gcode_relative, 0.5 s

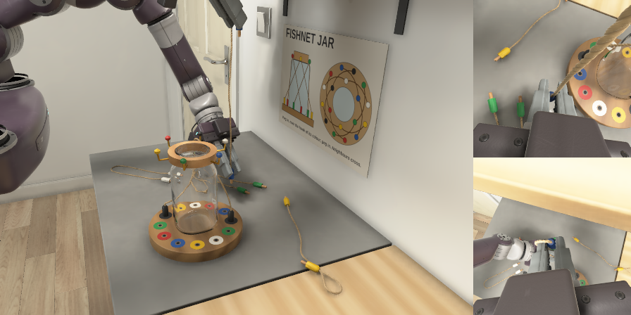R 519 -91 421, 59 32 -74, 48 -88 0, 12. L 522 -62 85, 14 -69 -71, -98 -20 0, 12. Base. Camera 235 -812 487, 34 84 -42, 93 -37 0

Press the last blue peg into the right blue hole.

T1 G91 G1 X-18.4 Y-19.9 Z-4.9 A0.0 B0.0 C0.0 S0.2
T2 G91 G1 X11.1 Y0.0 Z-1.9 A0.1 B0.2 C-0.5 S0.0
